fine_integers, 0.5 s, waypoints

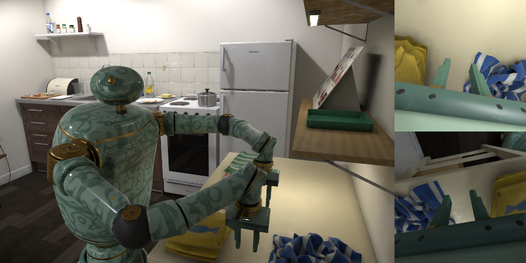R 590 -128 874, -2 12 -99, -100 -5 2, 36. L 588 117 873, 0 -11 -99, 100 2 0, 36. Base. Camera 716 -801 1392, -35 89 -27, 93 36 -2
58956,-12837,87428,-22257,21151,1504,3567,58787,11655,87317,21421,21888,-1235,3638,0,0,0

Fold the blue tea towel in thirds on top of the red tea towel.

65024,-11335,83028,-22652,20390,1574,3567,64607,10486,82917,21344,21833,-1139,3638,9,-30,1
